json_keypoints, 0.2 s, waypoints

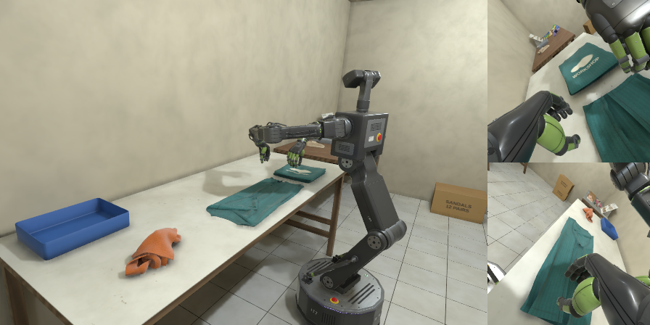R 311 145 954, 0 2 -100, -20 98 2, 40, tips 15 20 125, 21 74 125, 4 75 126, -13 75 122, -28 76 109. L 489 249 955, 1 -2 -100, -30 95 -2, 40, tips 15 -19 124, 21 -74 125, 4 -75 125, -13 -75 122, -27 -76 109. Base. Camera -772 1553 1438, 72 -64 -27, -66 -75 5
{"right": {"points": [311.3, 142.9, 1073.6, 317.3, 115.5, 953.2, 305.1, 174.1, 954.1], "thumb": [14.9, 19.5, 124.5], "index": [21.2, 73.9, 125.2], "middle": [3.7, 74.7, 125.6], "ring": [-12.7, 74.9, 121.7], "little": [-27.9, 76.3, 109.2]}, "left": {"points": [488.4, 252.1, 1075.0, 480.0, 278.0, 954.4, 498.0, 220.5, 955.8], "thumb": [14.6, -19.2, 124.5], "index": [20.9, -74.5, 125.3], "middle": [3.9, -74.5, 125.5], "ring": [-12.6, -74.6, 121.6], "little": [-27.5, -76.4, 109.4]}, "base": [0.0, 0.0, 0.000]}

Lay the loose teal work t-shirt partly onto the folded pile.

{"right": {"points": [305.5, 163.7, 1073.6, 311.7, 136.3, 953.1, 299.3, 195.0, 954.1], "thumb": [15.1, 20.0, 124.5], "index": [21.2, 73.7, 125.2], "middle": [3.8, 74.3, 125.5], "ring": [-12.6, 74.3, 121.6], "little": [-27.8, 75.7, 109.1]}, "left": {"points": [487.0, 251.5, 1076.3, 478.8, 277.5, 955.6, 496.8, 220.2, 957.0], "thumb": [14.7, -19.0, 124.5], "ring": [-12.6, -74.3, 121.6], "little": [-27.3, -75.7, 109.4]}, "base": [2.9, -18.6, -0.012]}
